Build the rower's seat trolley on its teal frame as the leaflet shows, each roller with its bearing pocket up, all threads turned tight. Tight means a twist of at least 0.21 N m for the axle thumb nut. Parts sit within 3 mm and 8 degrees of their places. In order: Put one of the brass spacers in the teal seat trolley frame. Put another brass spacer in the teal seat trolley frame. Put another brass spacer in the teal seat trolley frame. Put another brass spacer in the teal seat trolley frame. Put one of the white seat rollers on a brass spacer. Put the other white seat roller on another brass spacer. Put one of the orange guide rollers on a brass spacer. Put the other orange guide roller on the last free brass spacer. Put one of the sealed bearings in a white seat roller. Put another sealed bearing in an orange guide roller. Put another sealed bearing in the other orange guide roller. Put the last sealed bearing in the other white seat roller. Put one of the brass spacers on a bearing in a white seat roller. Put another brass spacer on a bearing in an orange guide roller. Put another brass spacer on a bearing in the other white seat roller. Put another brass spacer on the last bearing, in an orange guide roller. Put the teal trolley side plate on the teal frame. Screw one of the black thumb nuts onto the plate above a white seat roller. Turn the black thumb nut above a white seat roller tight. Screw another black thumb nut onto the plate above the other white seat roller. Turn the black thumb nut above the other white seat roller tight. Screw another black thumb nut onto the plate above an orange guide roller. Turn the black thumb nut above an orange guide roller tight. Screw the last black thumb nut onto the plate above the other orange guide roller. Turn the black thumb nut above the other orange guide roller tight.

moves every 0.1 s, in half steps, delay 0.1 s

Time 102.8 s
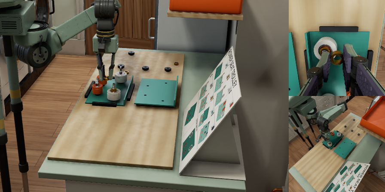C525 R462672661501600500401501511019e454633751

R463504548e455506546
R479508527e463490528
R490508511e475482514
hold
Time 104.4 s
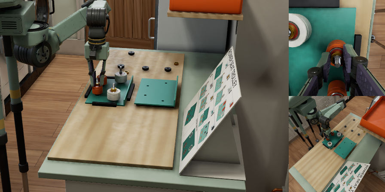C525 R456683670500600499401500511019e446638759

R500500500500500500510
hold
hold
hold
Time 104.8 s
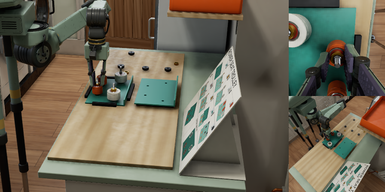C525 R456683670500600499401500511029e446638759

R500496500
R502474501
R504452505502500501508
R517448520504508502500
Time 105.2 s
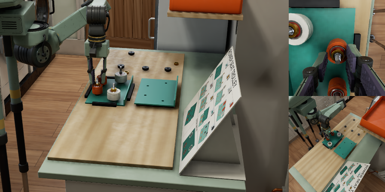C525 R457678671500600500401500511029e446635759

R531456539504518500500e476484512
R550476560507526499500e461486522
R560492575509530500500e450482526
R566500580511532501500e461494522
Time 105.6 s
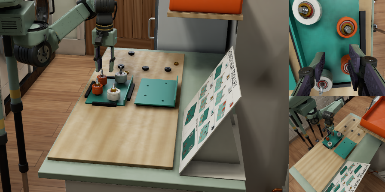C525 R466672683500600504404498528037e438633763

R566500580510534498500e463492519
R568502581511534497500e467494516
R567500583511534497500e464484513
R568502581511534497500e473494513
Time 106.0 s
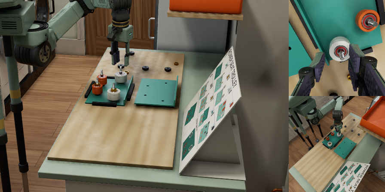C525 R481672700502599511414496551037e431631767

R570506582510534494500e484512514
R567514578510534494500e483508511
R566518580510534494500e475496509
R566518580510534494500e481506510
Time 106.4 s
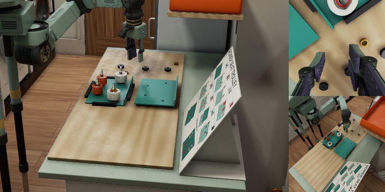C525 R496674718508598516430494571037e427632769

R567518578508534493500
R567520578507532490500
R565520577507532490500
R567520578509534491500
